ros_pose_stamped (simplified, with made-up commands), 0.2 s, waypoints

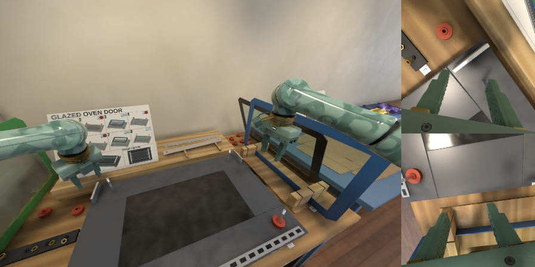R 578 -253 241, -1 0 -100, 91 42 -1, 50. L 527 404 161, 12 20 -97, 86 -50 0, 50. Base. Head 0 30. Camera 192 1 545, 87 0 -50, 0 -100 0
right_pose: {position: {x: 0.5776, y: -0.2530, z: 0.2409}, orientation: {x: -0.540, y: -0.842, z: 0.003, w: 0.002}}
right_gripper: {position: 0.0502}
left_pose: {position: {x: 0.5266, y: 0.4040, z: 0.1611}, orientation: {x: -0.861, y: -0.495, z: -0.103, w: 0.058}}
left_gripper: {position: 0.0498}
base: {forward: 0.0000, left: 0.0000, turn_left: 0.000}
head: {pan: 0.002, tilt: 0.523}

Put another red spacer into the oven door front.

right_pose: {position: {x: 0.5777, y: -0.2532, z: 0.2407}, orientation: {x: -0.540, y: -0.842, z: 0.003, w: 0.002}}
left_pose: {position: {x: 0.5281, y: 0.4129, z: 0.1605}, orientation: {x: -0.858, y: -0.499, z: -0.108, w: 0.062}}
base: {forward: 0.0002, left: -0.0001, turn_left: 0.000}
